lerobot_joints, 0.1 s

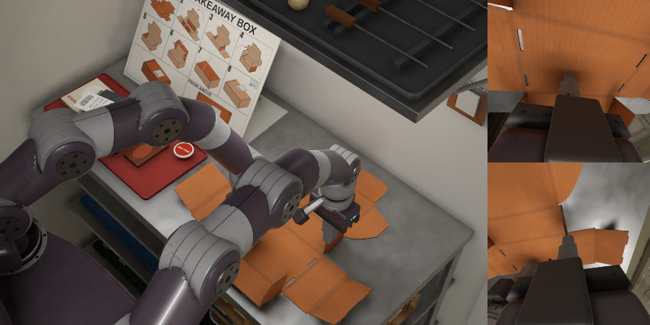R joints -8 60 21 49 0 50 8, 588 -116 73, 1 0 -100, 0 -100 0, 0. L joints -18 58 21 70 14 32 5, 494 21 15, -4 -12 -99, -1 -99 12, 0. Torso joints 807. Base. Camera -163 -623 1311, 46 47 -75, 71 -70 0
{"right_j1.pos": -7.8, "right_j2.pos": 59.8, "right_j3.pos": 21.0, "right_j4.pos": 48.5, "right_j5.pos": -0.1, "right_j6.pos": 49.8, "right_j7.pos": 8.0, "right_grip.pos": 0, "left_j1.pos": -17.7, "left_j2.pos": 57.7, "left_j3.pos": 21.4, "left_j4.pos": 70.0, "left_j5.pos": 13.8, "left_j6.pos": 31.8, "left_j7.pos": 5.4, "left_grip.pos": 0, "t1.pos": 806.9, "forward.pos": 0.0, "left.pos": 0.0, "turn_left.pos": 0.0}

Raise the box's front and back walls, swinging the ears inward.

{"right_j1.pos": -7.9, "right_j2.pos": 60.0, "right_j3.pos": 21.6, "right_j4.pos": 48.9, "right_j5.pos": 0.0, "right_j6.pos": 48.9, "right_j7.pos": 8.0, "right_grip.pos": 0, "left_j1.pos": -17.6, "left_j2.pos": 59.6, "left_j3.pos": 21.1, "left_j4.pos": 68.5, "left_j5.pos": 14.1, "left_j6.pos": 32.2, "left_j7.pos": 5.1, "left_grip.pos": 0, "t1.pos": 805.8, "forward.pos": 0.2, "left.pos": 0.0, "turn_left.pos": 0.0}
